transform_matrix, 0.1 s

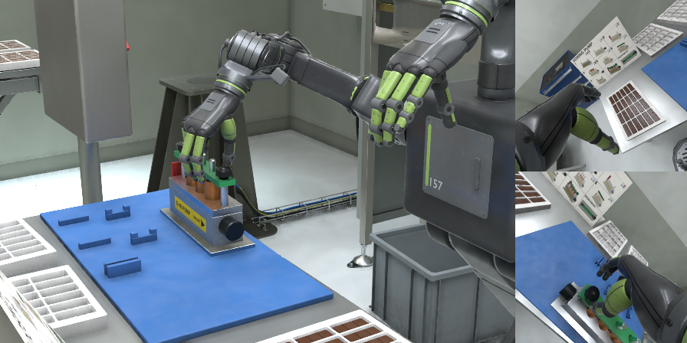R 433 -259 161, -1 -1 -100, 97 25 -1, 50, tips 11 13 124, 24 78 125, 6 78 125, -10 40 66, -22 39 60. L 372 207 343, 0 0 -100, -100 0 0, 96, tips 15 12 123, 21 -106 124, 4 -106 125, -13 -107 122, -28 -104 102. Base. Camera 1031 991 625, -46 -83 -32, -87 49 -1
right matrix: -0.245 0.969 -0.006 0.433 0.969 0.245 -0.011 -0.259 -0.010 -0.009 -1.000 0.161; gripper: 0.050; thumb: 0.011 0.013 0.124; index: 0.024 0.078 0.125; middle: 0.006 0.078 0.125; ring: -0.010 0.040 0.066; little: -0.022 0.039 0.060
left matrix: 0.001 -1.000 -0.001 0.372 -1.000 -0.001 0.001 0.207 -0.001 0.001 -1.000 0.343; gripper: 0.096; thumb: 0.015 0.012 0.123; index: 0.021 -0.106 0.124; middle: 0.004 -0.106 0.125; ring: -0.013 -0.107 0.122; little: -0.028 -0.104 0.102
base: 0.000 0.000 0.000

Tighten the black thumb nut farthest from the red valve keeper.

right matrix: -0.242 0.970 -0.007 0.424 0.970 0.241 -0.009 -0.253 -0.007 -0.009 -1.000 0.161; gripper: 0.045; thumb: 0.022 0.018 0.124; little: -0.021 0.039 0.060
left matrix: 0.001 -1.000 -0.001 0.371 -1.000 -0.001 -0.001 0.208 0.001 0.001 -1.000 0.343
